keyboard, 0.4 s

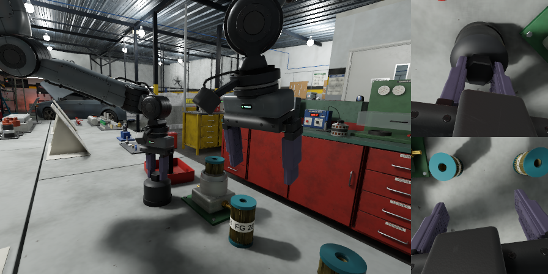R 97 106 326, 19 97 18, 69 0 -73, 93. L -143 237 602, 0 100 0, 91 0 -41, 35. Base. Camera 323, 1 18 98, 100 -3 0

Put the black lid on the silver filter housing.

L> d2 r32 s1 q1 x35
